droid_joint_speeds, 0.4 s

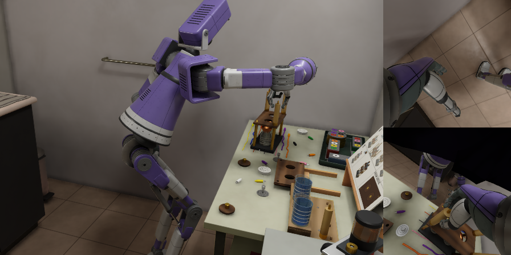R joints 126 41 -96 77 133 -100 -103, 481 -173 1012, -1 1 -100, -79 61 1, 33, tips 15 22 124, 24 71 125, 6 71 125, -10 40 66. L joints -4 24 13 63 44 -59 19, 17 365 485, -53 -60 -59, -30 -52 80, 96, tips 15 12 123, 21 -106 124, 4 -106 125, -13 -107 122. Torso joints 408. Base. Camera -553 -1482 1512, 38 85 -37, 92 -39 5

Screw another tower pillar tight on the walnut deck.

[0.15, -0.34, -0.28, -0.13, -0.14, -0.43, -1.06, 0.65, 0.000, 0.000, 0.000, 0.000, 0.000, 0.000, 0.000, 0.000, 0.000, 0.000, 0.000, 0.000, 0.00, 0.00, 0.00, 0.01, 0.00, 0.00, 0.00, 0.00, 0.000, 0.000, 0.000, 0.000, 0.000, 0.000, 0.000, 0.000, 0.000, 0.000, 0.000, 0.000, -0.001, 0.000, 0.000, 0.000]
